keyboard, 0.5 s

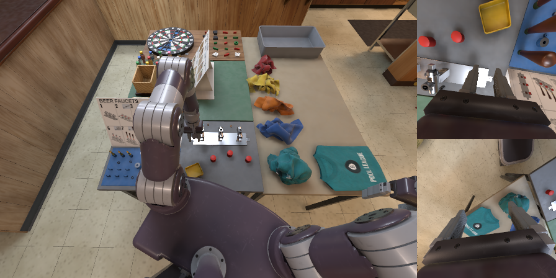R 552 561 96, 0 100 0, -91 0 42, 94. L -76 789 454, 0 99 -13, -100 0 1, 35. Base. Head 25 60. Camera 921, 0 87 50, 100 0 0

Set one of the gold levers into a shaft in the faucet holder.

R> a1 L> a133 r30 s14 i3
